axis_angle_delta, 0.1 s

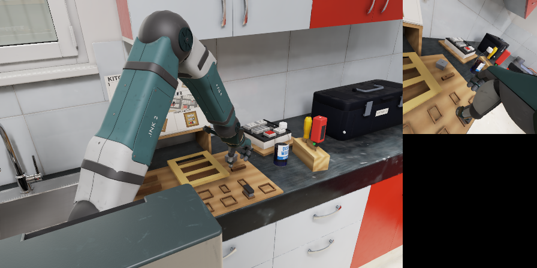R 406 -464 148, 21 4 -98, 33 -94 3, 54, tips 15 12 124, 21 81 125, 4 82 126. Base. Camera -319 -27 652, 84 -35 -42, -41 -91 -6

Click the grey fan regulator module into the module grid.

position: 0.4 -0.3 0.0; rotation: -0.03 0.01 1.00 0.2; gripper: 5.4; thumb: 0.0 0.0 0.0; index: 0.0 0.0 0.0; middle: 0.0 0.1 0.0
